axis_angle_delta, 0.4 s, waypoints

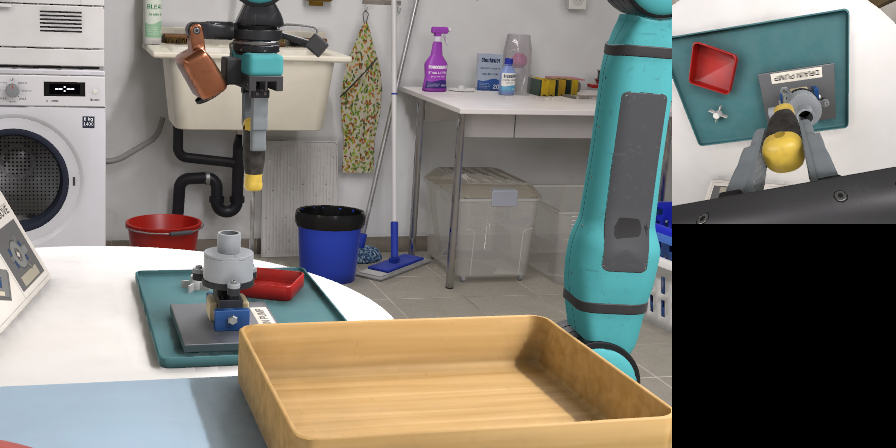R 561 -73 983, -1 0 -100, -6 100 1, 31. Camera 874 1430 1217, -27 -94 -22, -96 27 5

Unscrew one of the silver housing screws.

position: -0.1 0.1 0.0; rotation: -0.01 0.00 -1.00 58.5; gripper: 2.3
